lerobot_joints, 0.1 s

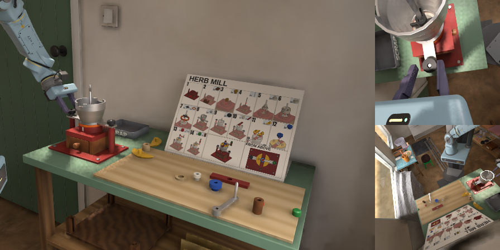R joints -74 50 -1 87 -61 81 -65, 317 479 128, 47 -43 -77, -67 -74 0, 40. Torso joints 481. Base. Camera 410 -625 429, 29 91 -30, 96 -28 7
{"j1.pos": -73.9, "j2.pos": 49.9, "j3.pos": -0.7, "j4.pos": 86.6, "j5.pos": -60.7, "j6.pos": 81.0, "j7.pos": -65.4, "grip.pos": 56, "t1.pos": 480.5, "forward.pos": 0.0, "left.pos": 0.0, "turn_left.pos": 0.0}

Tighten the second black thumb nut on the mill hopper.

{"j1.pos": -66.5, "j2.pos": 45.9, "j3.pos": 5.7, "j4.pos": 90.7, "j5.pos": -53.3, "j6.pos": 70.5, "j7.pos": -64.7, "grip.pos": 58, "t1.pos": 480.6, "forward.pos": -0.1, "left.pos": -0.2, "turn_left.pos": 0.0}
